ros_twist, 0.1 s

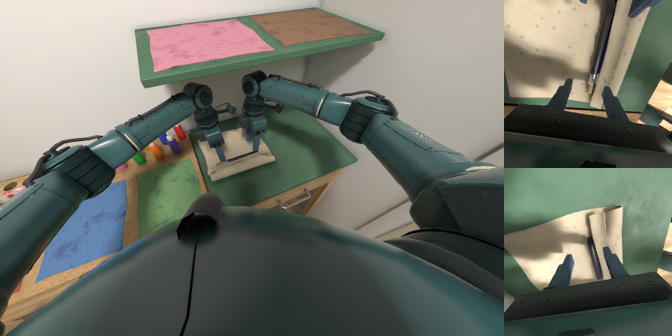R 535 -117 854, -14 7 -99, -98 -18 12, 55. L 514 7 853, -12 -11 -99, -98 -17 14, 56. Base. Head -13 54. Camera 100 -16 1310, 57 -13 -81, -22 -97 0

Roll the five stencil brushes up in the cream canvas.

right_twist: {linear: {x: -0.043, y: 0.010, z: 0.007}, angular: {x: 0.04, y: -0.13, z: 0.00}}
right_gripper: {position: 0.065}
left_twist: {linear: {x: -0.040, y: -0.026, z: 0.006}, angular: {x: -0.03, y: -0.15, z: 0.00}}
left_gripper: {position: 0.065}
cmd_vel: {linear: {x: 0.000, y: 0.000}, angular: {z: 0.00}}
head: {pan: 0.00, tilt: 0.00}
